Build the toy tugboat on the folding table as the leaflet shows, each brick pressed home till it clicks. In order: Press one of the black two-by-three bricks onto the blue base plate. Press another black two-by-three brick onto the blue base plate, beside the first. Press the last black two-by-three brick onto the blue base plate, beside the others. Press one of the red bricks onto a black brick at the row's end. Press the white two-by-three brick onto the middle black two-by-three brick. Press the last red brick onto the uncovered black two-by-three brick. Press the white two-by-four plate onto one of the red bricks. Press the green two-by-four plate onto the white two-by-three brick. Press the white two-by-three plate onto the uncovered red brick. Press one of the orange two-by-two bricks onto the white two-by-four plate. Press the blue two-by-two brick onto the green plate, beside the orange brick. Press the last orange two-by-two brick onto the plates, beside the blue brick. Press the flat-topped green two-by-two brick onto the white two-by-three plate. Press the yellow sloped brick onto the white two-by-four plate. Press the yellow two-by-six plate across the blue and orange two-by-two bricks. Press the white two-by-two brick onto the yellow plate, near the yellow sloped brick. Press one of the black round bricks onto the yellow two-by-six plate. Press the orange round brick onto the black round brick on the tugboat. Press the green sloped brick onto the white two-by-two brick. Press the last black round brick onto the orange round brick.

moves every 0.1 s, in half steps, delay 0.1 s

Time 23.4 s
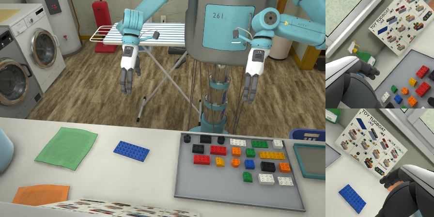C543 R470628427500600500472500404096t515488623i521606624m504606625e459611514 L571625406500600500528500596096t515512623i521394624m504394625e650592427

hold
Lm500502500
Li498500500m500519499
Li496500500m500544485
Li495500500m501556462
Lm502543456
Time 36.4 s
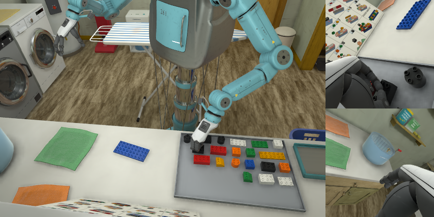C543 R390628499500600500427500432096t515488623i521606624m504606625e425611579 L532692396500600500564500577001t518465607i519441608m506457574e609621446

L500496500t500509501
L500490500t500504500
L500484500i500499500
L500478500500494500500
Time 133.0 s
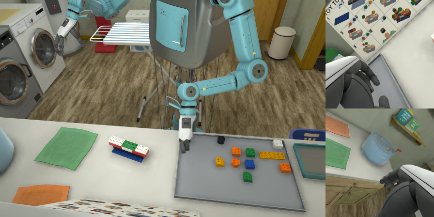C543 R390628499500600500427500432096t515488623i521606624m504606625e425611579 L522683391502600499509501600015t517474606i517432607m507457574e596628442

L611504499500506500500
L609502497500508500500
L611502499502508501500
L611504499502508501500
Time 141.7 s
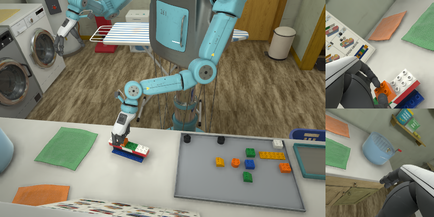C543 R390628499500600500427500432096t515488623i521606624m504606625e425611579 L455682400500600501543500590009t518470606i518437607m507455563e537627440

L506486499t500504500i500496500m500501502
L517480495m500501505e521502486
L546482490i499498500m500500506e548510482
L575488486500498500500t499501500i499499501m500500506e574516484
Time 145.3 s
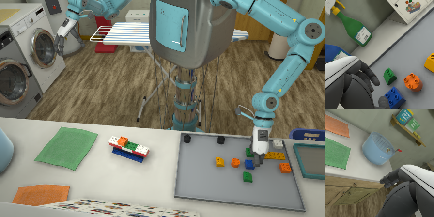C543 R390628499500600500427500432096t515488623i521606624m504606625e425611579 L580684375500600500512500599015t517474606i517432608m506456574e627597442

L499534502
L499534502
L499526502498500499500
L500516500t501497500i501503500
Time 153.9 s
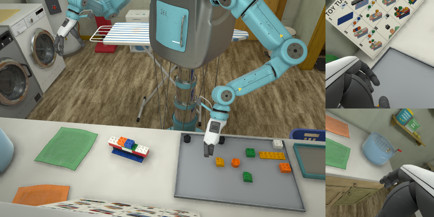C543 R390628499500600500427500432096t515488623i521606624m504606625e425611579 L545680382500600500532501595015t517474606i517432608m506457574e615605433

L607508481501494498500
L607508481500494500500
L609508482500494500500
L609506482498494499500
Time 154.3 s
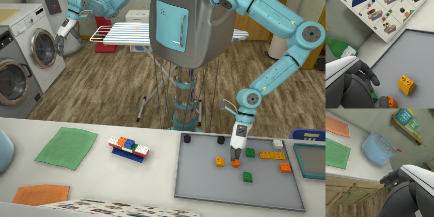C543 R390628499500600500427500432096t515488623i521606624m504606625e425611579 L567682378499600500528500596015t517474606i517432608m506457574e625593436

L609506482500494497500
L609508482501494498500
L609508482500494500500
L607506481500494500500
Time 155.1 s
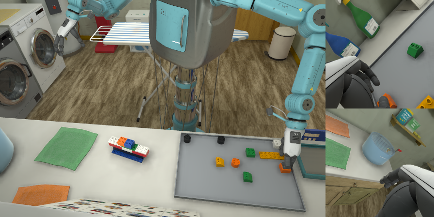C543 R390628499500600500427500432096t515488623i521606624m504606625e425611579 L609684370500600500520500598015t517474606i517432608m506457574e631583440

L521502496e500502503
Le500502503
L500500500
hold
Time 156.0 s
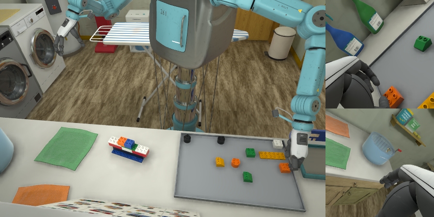C543 R390628499500600500427500432096t515488623i521606624m504606625e425611579 L612687370500600500516500599015t517474606i517432608m506457574e630587442

L501534498498490499500
L500526500
L499518502500498500500t500497500i500503500
L500510500t501495500i501505500
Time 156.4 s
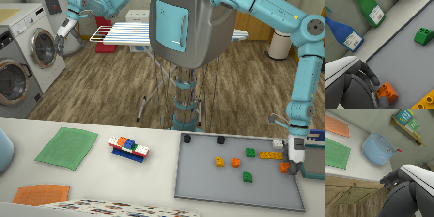C543 R390628499500600500427500432096t515488623i521606624m504606625e425611579 L612692370500600500511500599015t517474606i517432608m506457574e629594443

L500506500i501505500
Lt500497500i500505500
Lt499501500i500505500
Lt499503500i500505500
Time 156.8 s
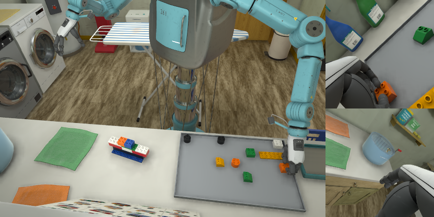C543 R390628499500600500427500432096t515488623i521606624m504606625e425611579 L612693370500600500512500599008t518470607i518438608m506457574e628594443

Lt500500499i500502499
Lt501495497i501504497m500500498
Lt501491496i501507495m500500497
Lt500493497i501507496m500500497
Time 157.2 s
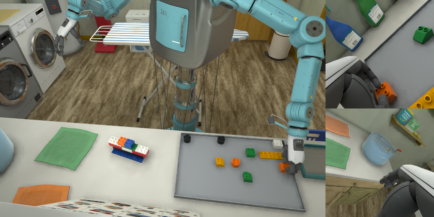C543 R390628499500600500427500432096t515488623i521606624m504606625e425611579 L612693370500600500512500599008t518470606i518438608m506457572e628594443

L501492498t500498499i501504498m500500497
L501478498m500500497
L483462502m500500497e513470503
L455450508500502500500m500500497e516474512
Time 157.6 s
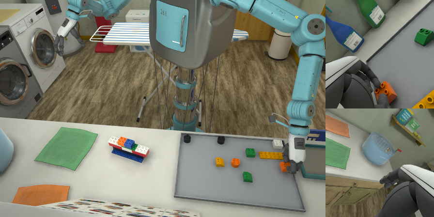C543 R390628499500600500427500432096t515488623i521606624m504606625e425611579 L611689370500600500512500599008t518470607i518438608m506457569e630591444

L426454513500504500500e512502527
L404470515500506500500t499498498m500500497e500528526
L389482517500508500500t499499498m500500497
L385488519500508500500t499498498i501505498
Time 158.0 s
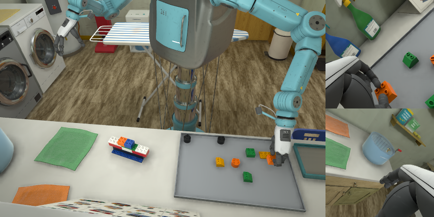C543 R390628499500600500427500432096t515488623i521606624m504606625e425611579 L592682373500600500516500599008t518470606i518438608m506457565e630594448

L385492519500508500500t500497498i501506497m500499498
L385492519502508501500t500495497i501507496
L387490517502508501500t500494497i502508496
L388490518500508500500i502509495m500499499
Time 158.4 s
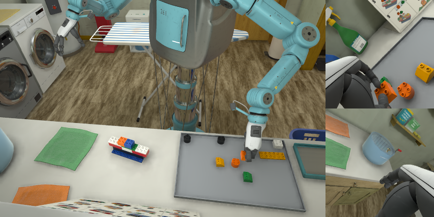C543 R390628499500600500427500432096t515488623i521606624m504606625e425611579 L568680377500600500521500598008t518470606i518438608m506456563e624603445

L387490520500508500500t500493496e455542470
L385490519502508501500e448544469
L387490517502508501500e440548473
L385490519499508502500e432550479
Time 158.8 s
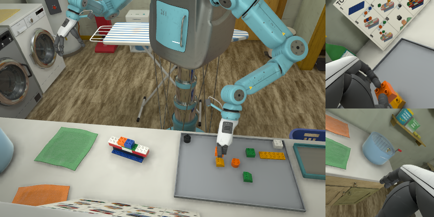C543 R390628499500600500427500432096t515488623i521606624m504606625e425611579 L544678381501600500526500596008t518470607i518438608m506455563e613613439

L387490520499508502500
L387490520500508500500
L388492518502508501500
L387490517502508501500t499494497i501508496
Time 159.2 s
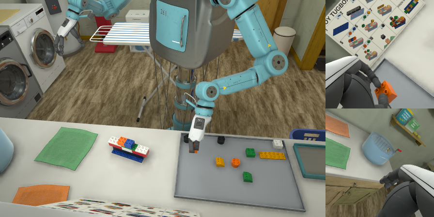C543 R390628499500600500427500432096t515488623i521606624m504606625e425611579 L520676385500600500532500595008t518470607i518438608m506455563e596624436

L387490517500508500500t499495497
L385490519500508500500t499499498i500505498
L387492520499508502500i501504498
L387494520499508502500i501505498
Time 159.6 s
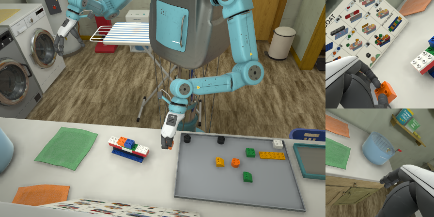C543 R390628499500600500427500432096t515488623i521606624m504606625e425611579 L496674389501600500537500593009t517470606i518438608m506455563e575630435

L391498518500506500500
L395500516500506500500
L414504516500508500500t500498498i501505497
L443506511t499496498i501506497
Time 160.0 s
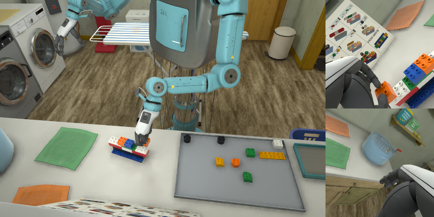C543 R390628499500600500427500432096t515488623i521606624m504606625e425611579 L474674393501600500542500591009t517470606i518438608m506455563e555630435

L471506505500502503500i502507496
L489502501500502503500t499499499i501504498
hold
hold
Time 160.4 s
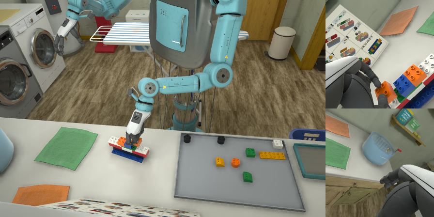C543 R390628499500600500427500432096t515488623i521606624m504606625e425611579 L470674393500600500543500590009t517470606i518438608m506455563e552630436

hold
hold
L499510502500494500500
L498520503500488500500
L498524503500490500500
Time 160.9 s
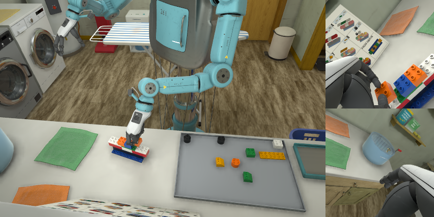C543 R390628499500600500427500432096t515488623i521606624m504606625e425611579 L470676394500600500541500591009t517470606i518438608m506455563e551630437

L499522502500494500500
L497516500
L496512499e495496496
L496506499
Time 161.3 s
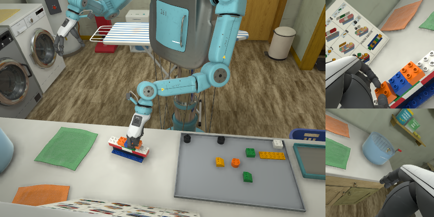C543 R390628499500600500427500432096t515488623i521606624m504606625e425611579 L470680394500600500537500593009t517470606i518438608m506455563e549630438

L497504498
L497504498
L497504498
L500508500
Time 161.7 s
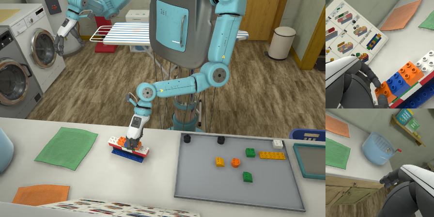C543 R390628499500600500427500432096t515488623i521606624m504606625e425611579 L469681393500600500537500593009t517470606i518438607m506455563e549630437

L502512501
L503518502501500498500t501497498i501505498
L505520504t501496498i501506498
L505522504502500497500t501495498
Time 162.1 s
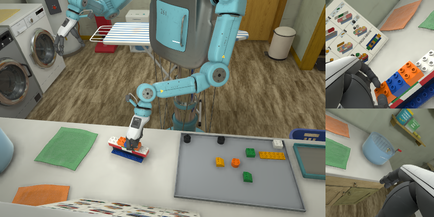C543 R390628499500600500427500432096t515488623i521606624m504606625e425611579 L469682393500600500537500593009t517470606i518438607m506455563e548630438

L505524504i501508497
Lt501494497i501509497
Lt501493497
hold
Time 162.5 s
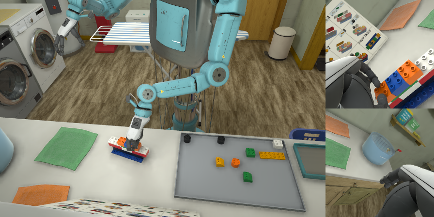C543 R390628499500600500427500432096t515488623i521606624m504606625e425611579 L469682393500600500537500593008t517469606i518438607m506455563e548630438

hold
L504516501
L503508502501500498500t501495498i501507498
L502502501t500498499i500503499
L502498501500500500500t500501500i500499500
L500496500t500502500
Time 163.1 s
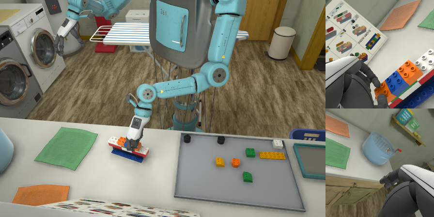C543 R390628499500600500427500432096t515488623i521606624m504606625e425611579 L469682393500600500537500593008t516469606i518438607m506455563e549630438

L500494500t500503500i500498500
L506488499t500504500i500496500m500500501
L516482500i499496500m500501505
L545482498500498500500m500502507
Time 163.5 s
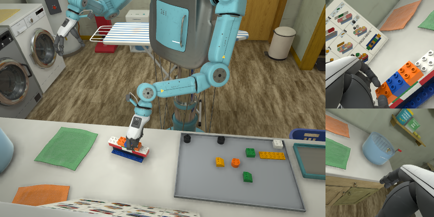C543 R390628499500600500427500432096t515488623i521606624m504606625e425611579 L470680393500600500537500593013t516473606i518435607m506455563e550630437

L577488497500496500500m500502508
L598494496500494500500m500500506
L606500495500494500500m500500505
L609502495500494500500e601494498
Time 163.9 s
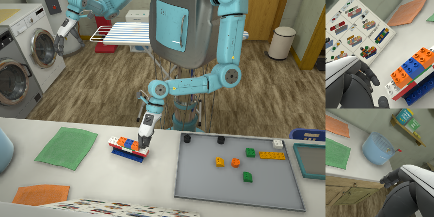C543 R390628499500600500427500432096t515488623i521606624m504606625e425611579 L486678393499600500534500594014t517474606i517433607m506457572e568632438

L608504496501494498500e601486498
L608506496501494498500
L606508495500494500500
L609510495498494499500
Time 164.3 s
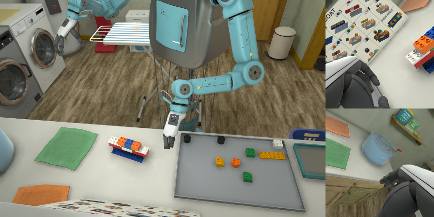C543 R390628499500600500427500432096t515488623i521606624m504606625e425611579 L509679392500600500530500595014t517474606i517433607m506457574e590628439

L609510495501492498500t501500500
L608508496501492498500
L606508495500494500500
L607508493500494500500e581442513
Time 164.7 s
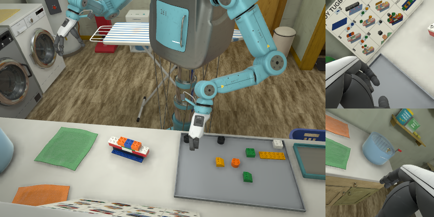C543 R390628499500600500427500432096t515488623i521606624m504606625e425611579 L532680391500600500526500597014t517474606i517433607m506457574e609619442

L609508495500494500500e573438514
L608510496498492499500e565440521
L608510496500492497500e557444528
L608510496501494498500
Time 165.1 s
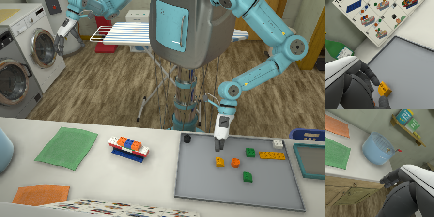C543 R390628499500600500427500432096t515488623i521606624m504606625e425611579 L555682390500600500521500598014t517474606i517433607m506457574e623606446

L608508496500494500500
L602508497500492500500
L592508497
L567506497500496497500
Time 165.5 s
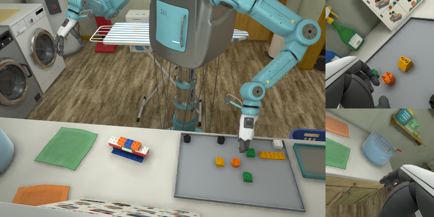C543 R390628499500600500427500432096t515488623i521606624m504606625e425611579 L577684389499600500516500599014t517474606i517433607m506457574e631597453

L542504498500496497500
L520502498
L507502501500498500500
hold
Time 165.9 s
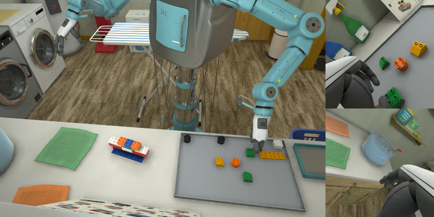C543 R390628499500600500427500432096t515488623i521606624m504606625e425611579 L585684388500600500514500599014t517474606i517433607m506457574e632596455

hold
hold
hold
L500512500
L500524500
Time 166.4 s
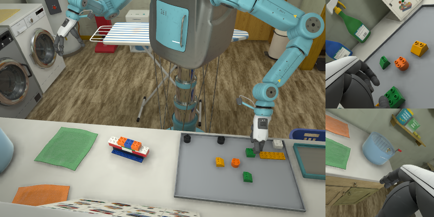C543 R390628499500600500427500432096t515488623i521606624m504606625e425611579 L585685389500600500514500599014t517474606i517433607m506457574e632596455

L498534499500502500500
L498534499
L500526500e491516495
L500518503t500497500i500502500
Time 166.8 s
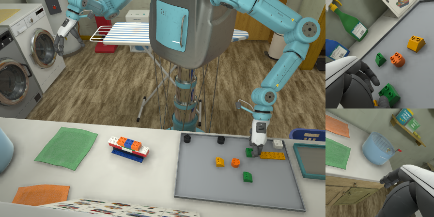C543 R390628499500600500427500432096t515488623i521606624m504606625e425611579 L585691388500600500515500599014t517474606i517433607m506457574e630601455

L499510502t500495500i500504500
L500506500
Li500504500
L500500500t500499500i500504500
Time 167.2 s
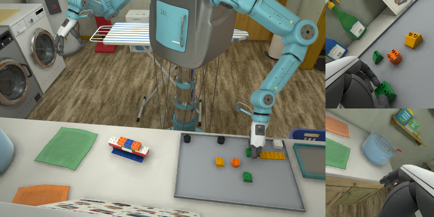C543 R390628499500600500427500432096t515488623i521606624m504606625e425611579 L584693389500600500515500599009t518470606i518436607m506457574e629602455

Lt500503500i501504501
Lt500501500i500501500
Lt500497498i501503498m500500498
Lt501492497i501506496m500500497
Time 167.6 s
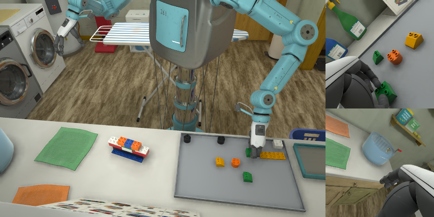C543 R390628499500600500427500432096t515488623i521606624m504606625e425611579 L585693388500600500515500599009t518471606i518438608m506457574e629602455

Lm500500497
L501492498t501495498i501505498m500500497
L500478500t500493497i501507497m500500497
L483462499m500500497
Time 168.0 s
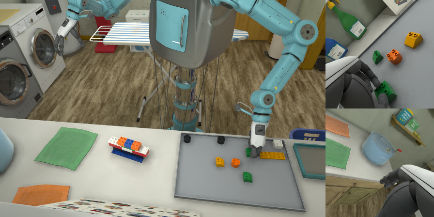C543 R390628499500600500427500432096t515488623i521606624m504606625e425611579 L585692389500600500515500599007t518470606i518438607m506457570e630600455

L456448501500502500500t500493497i501508497m500500497
L426450500500506500500m500500497
L402468501500508500500t500492496i501509496m500500497e477514459
L388482500500508500500i502509496m500500497
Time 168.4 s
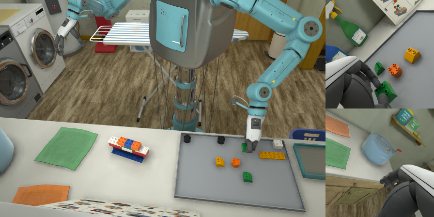C543 R390628499500600500427500432096t515488623i521606624m504606625e425611579 L574683389500600500517500598007t518469607i518438608m506457567e629600450

L385486500500508500500t500491495i502510495
L384486502500510500500t500490495m500499498
L384486502502510501500
L384486502502510501500
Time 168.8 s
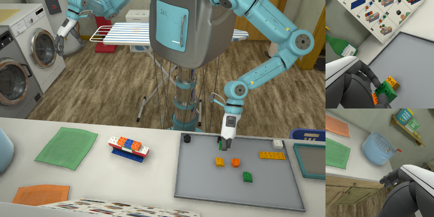C543 R390628499500600500427500432096t515488623i521606624m504606625e425611579 L549680389501600500524500597007t518469607i518438608m506456564e617610441

L385488503500510500500m500499499
L386488502499510502500
L385486500499510502500
L384486502502508501500
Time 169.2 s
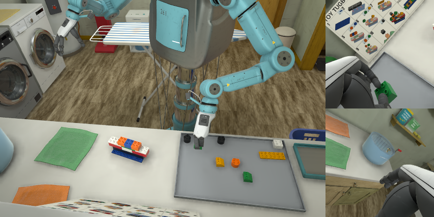C543 R390628499500600500427500432096t515488623i521606624m504606625e425611579 L525677390500600500530500595008t518469607i518438608m506455563e599622436

L384486502502508501500
L385488500499510502500
L386488502499510502500
L389492501500508500500e400510484
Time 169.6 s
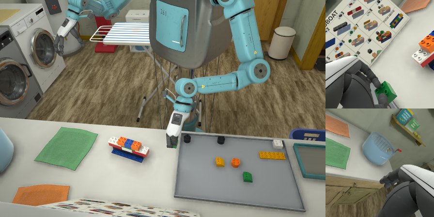C543 R390628499500600500427500432096t515488623i521606624m504606625e425611579 L500675390500600500537500593008t518469607i518438608m506455563e577629434

L393496502500508500500
L412500502499508502500
L440504501500508503500
L472506500
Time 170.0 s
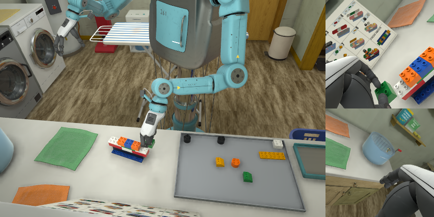C543 R390628499500600500427500432096t515488623i521606624m504606625e425611579 L480674390501600500542500591008t518469607i518438608m506455563e560629432

L490504500
hold
hold
hold
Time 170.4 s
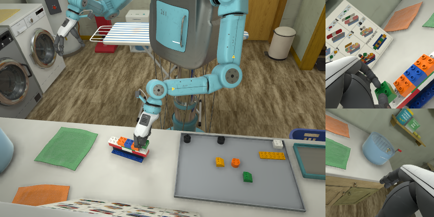C543 R390628499500600500427500432096t515488623i521606624m504606625e425611579 L478675390500600500543500590008t518469607i518438608m506455563e559629432

hold
L500510500
L500518503498500499500
L499522504
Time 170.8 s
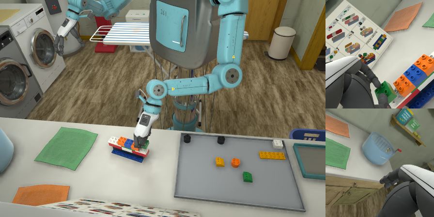C543 R390628499500600500427500432096t515488623i521606624m504606625e425611579 L478676390500600500543500590008t518469607i518438608m506455563e559629433

L498520503499500502500
L496516499
L496512499
L496506499
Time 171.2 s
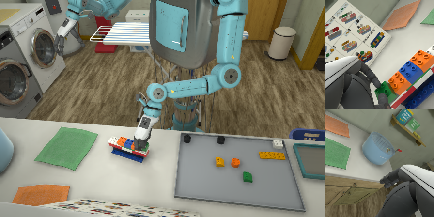C543 R390628499500600500427500432096t515488623i521606624m504606625e425611579 L477680391499600499543501590008t518469607i518438608m506455563e558630434

L497506498
hold
L498504499
L498508499
